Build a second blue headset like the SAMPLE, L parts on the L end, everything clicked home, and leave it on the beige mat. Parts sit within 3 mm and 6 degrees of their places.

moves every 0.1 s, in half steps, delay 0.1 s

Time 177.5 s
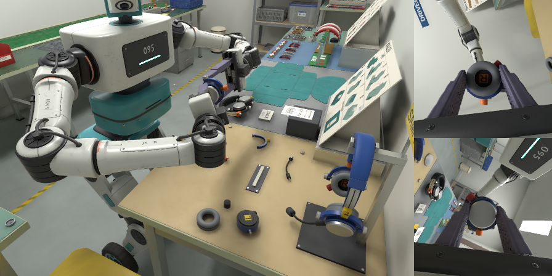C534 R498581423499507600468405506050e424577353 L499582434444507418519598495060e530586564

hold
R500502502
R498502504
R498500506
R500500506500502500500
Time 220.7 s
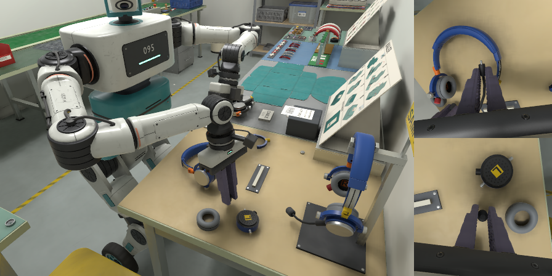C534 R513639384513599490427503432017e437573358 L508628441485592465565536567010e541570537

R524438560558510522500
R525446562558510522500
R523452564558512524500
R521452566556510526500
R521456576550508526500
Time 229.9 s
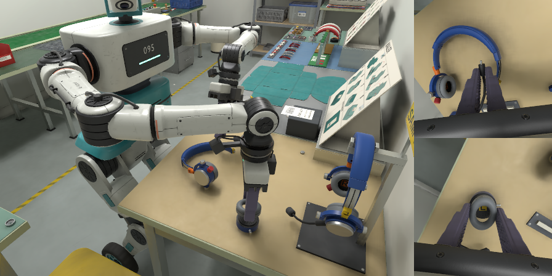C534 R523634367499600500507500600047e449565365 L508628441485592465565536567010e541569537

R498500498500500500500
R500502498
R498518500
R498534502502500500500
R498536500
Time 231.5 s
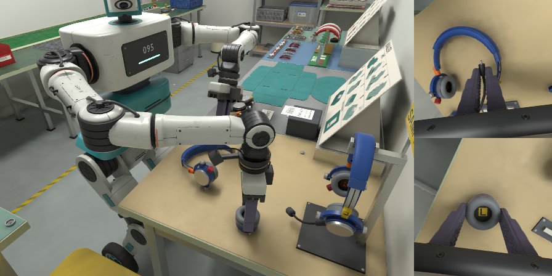C534 R523641367500600500507500600060e448569365 L508628442485592465565536567010e541570537

R488480508504502502500
R474448518510508502500 L500498494500498500500
R456426534522524502500 L504488474498488500500
R436428549536538506500 L510480450496474500500
R428438553546544512500e436490463 L511476430494460502500
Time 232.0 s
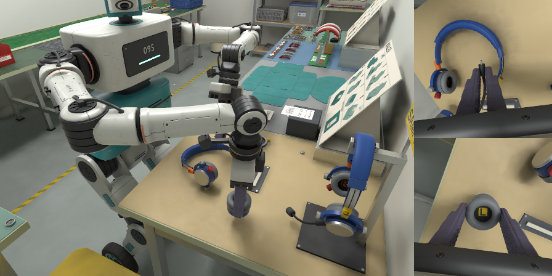C534 R516630373500599512520488597060e443566361 L509627438487592463560537571010e541569535

R428444553548544516500e434496469 L511472422490450506500
R426448555546544518500e434506471 L511472424488446508500
R426450557544540520500 L509472426486444508500
R436458549534530518500 L507472424484446508500
R450468538524518514500 L503470420484448510500
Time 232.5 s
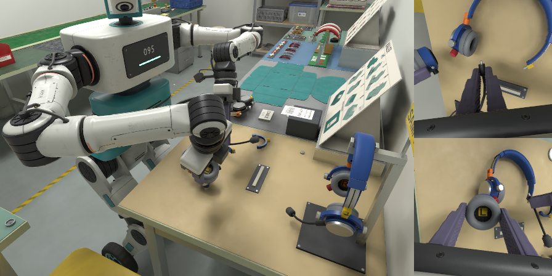C534 R496615387499586551559459570060e423566352 L512619417502588452518547586010e541567519

R472484522512508508500 L497472416484456510500
L487474418486468508500
L476484440492482504500
R502500500502500500500 L470494466
L480500488
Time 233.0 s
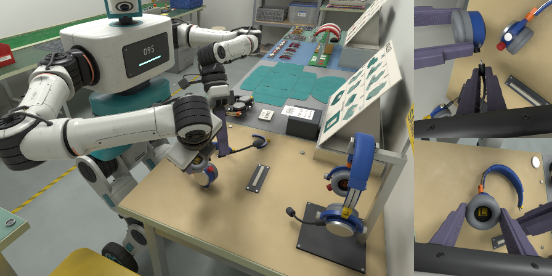C534 R491612391498581558564457563060e417567350 L508613397512583445489556582010e536566501

hold
L500500500
hold
hold
L500500500500502500500
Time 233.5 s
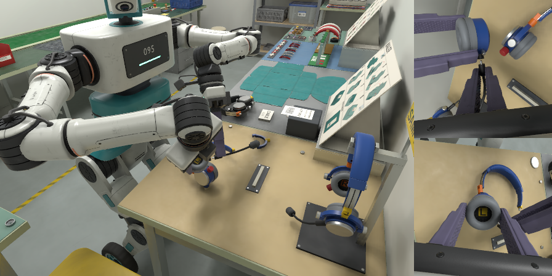C534 R491612391498581558564456563060e418567350 L507613396512583445489556582010e535566498

L498500500500504498500
L496502498
L492502498
L490502498
L486500498
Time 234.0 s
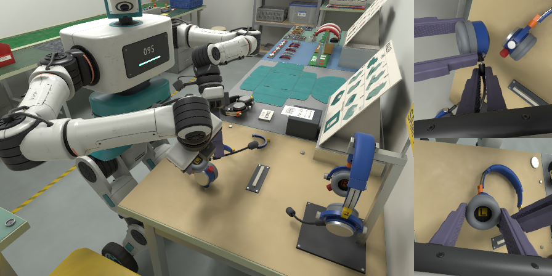C534 R491612391498581558564456563060e418567350 L505613396512583445491556582010e535566498

R506498502500502498500 L482500498500502502500
R514494504500504494500 L478502496500506504500
R524492504502504492500 L468502496498508508500
R530488506504506488500 L456500494498510510500
R530488506 L454500494
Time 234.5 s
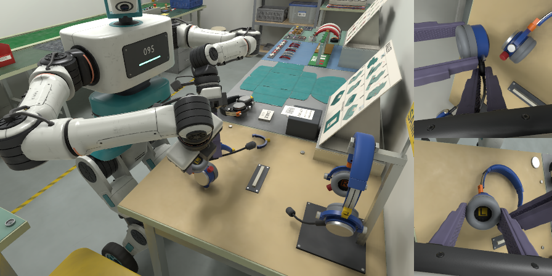C534 R491612391498581558565457563060e418567350 L504613396512583445490556582010e535566497

hold
R530490508
L456504494
hold
R528492506 L458504492
R520494506502506490500 L466504494498510508500
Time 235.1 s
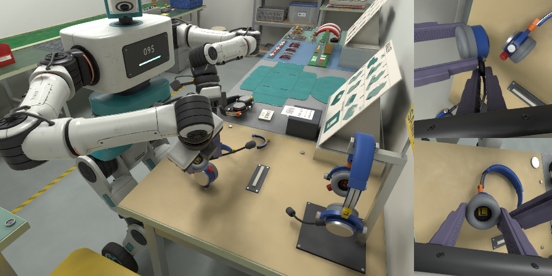C534 R491612391498581558565457563060e418567350 L504613396512583445490556582010e534566497

R512496504502504494500 L476502494498506504500
R506498504502502496500 L486502496500504502500
R502500502502500498500 L494502498500502502510
R502500502 L498500498500502500500
hold
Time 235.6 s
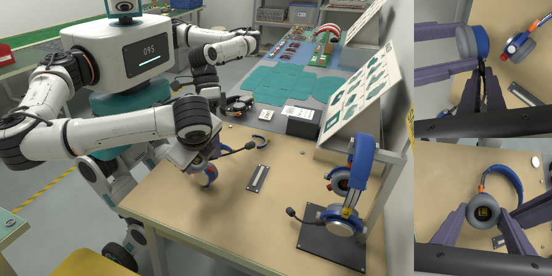C534 R491612391498581558565457563060e418567350 L504613396512583445490556582010e534565497

hold
hold
hold
L504498504500500500540
L522484522500500500540
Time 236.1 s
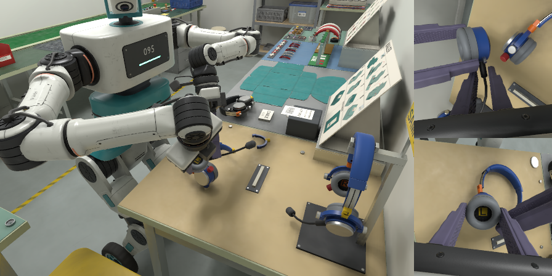C534 R491612391499581558564456563060e418567350 L504613395512583445491556582020e534565496

L542472546500500500540
L557482574510500502540
R500500502500498498500 L565500593520502504520
R500496504506494486500 L567518601526502506500
R504492508514490472500 L563532605532502506500
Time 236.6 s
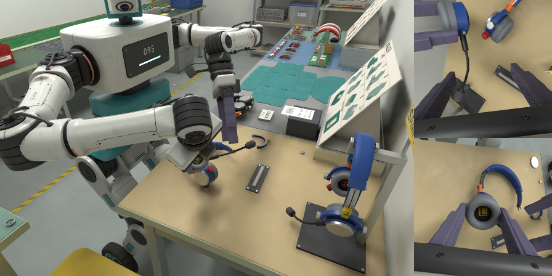C534 R491612392500581559563454563060e416568350 L518610414510588453491548587101e540563516

R504492510518486458500 L559540606536502506500
R504490512520484448500 L559546604538502508500e504496542
R506488512520484442500 L557550604538502508500e502496534
R506490510518486442500 L555552602536502506500
R504492508514490440500 L553556598530502506500
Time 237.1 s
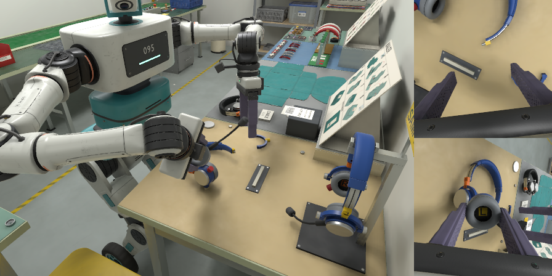C534 R492610394521567571530426560060e403573349 L532621440504598481491519598101e541563526

R504490508511492438500 L549558590524500504500
R504490510509494438500 L535556568516500502500
R504490508505496438500 L522546542
R504490506503500438500 L512528520
R504490508501502438500 L504508506502500500500
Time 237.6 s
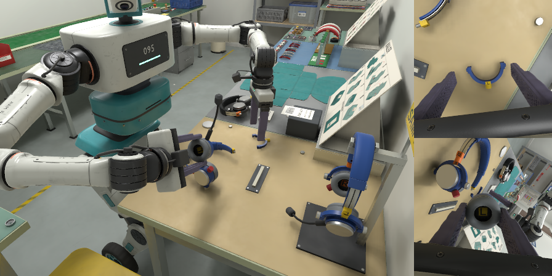C534 R494607397547538579479418553060e387579351 L543636460500600499491501600101e541568536

R504492508499506438500
R504492508497508438500
R504490508495512438500
R504488508493516438500
R504488510494518442500
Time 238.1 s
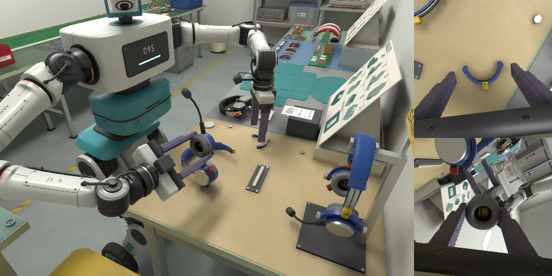C534 R495605399566505575440443556060e377584355 L544637461500600500491500600101e541568536

R504490510494520446500
R502490508494518456500
R502492506494514468500e496528514
R502494504496508482500
hold
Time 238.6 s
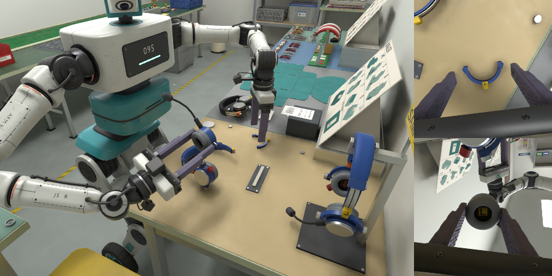C534 R496602401574477564432476570060e374594359 L544637461500600500491500600101e541568536

hold
hold
L500528498
L500552498498500498500
L500550500
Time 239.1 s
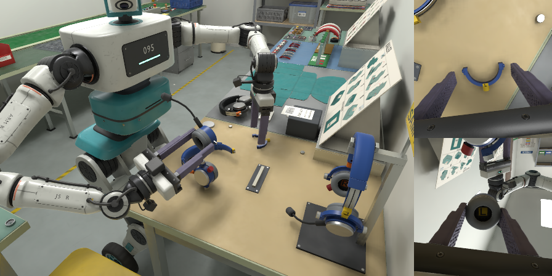C534 R496602401574476563433478571060e374595360 L544641461500600500491500600101e541569536

L500534500
L500518500500500500500
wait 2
L500500500500500500460
L500500500500500500460
L500500500500500500460
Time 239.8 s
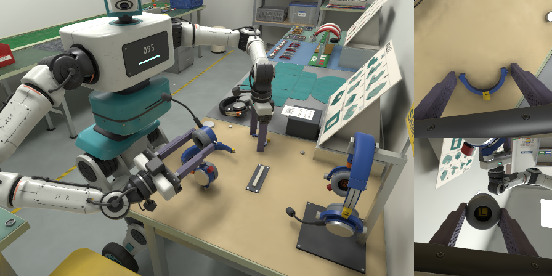C534 R496602401574476563433478571060e374595360 L544647461500600500491500600101e541573536

hold
hold
L500498500500500500490
L500498500500500500490
L500500500500500500490
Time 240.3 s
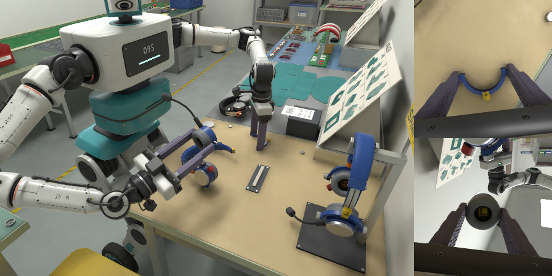C534 R496602401574476563433478571060e374595360 L544647461500600500491500600087e541573536

hold
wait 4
L492472490498498504500
L484444478492494510500
L470430458484486520500
L456430442476480534500
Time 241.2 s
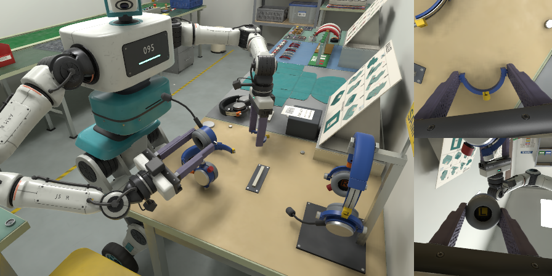C534 R496602401574476563433478571060e374595360 L541639457495600495487504599087e541571536

L449436434470476542500
L451444434470474546500
L455448438472474550500
L456450440474476550500
L456454442476478552500
